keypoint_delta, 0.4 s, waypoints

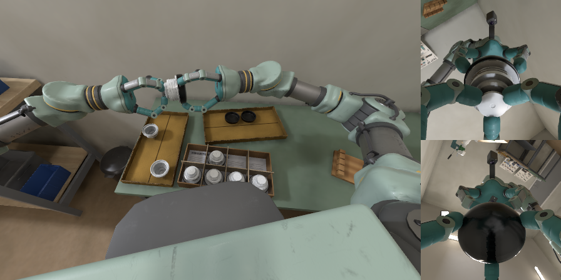R -69 261 357, -98 0 -18, 18 0 -98, 68, tips 0 -41 146, 37 22 146, -36 22 146. L -117 262 345, 98 3 20, -20 0 98, 23, tips 0 22 131, 16 -9 132, -16 -8 131. Base. Camera 592, 0 81 58, 100 0 0

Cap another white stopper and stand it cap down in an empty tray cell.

R491500498503501486497501515t500537485i455472473m544473474 L509500501503501486497501515t500486491i485511489m516511487 B500500500
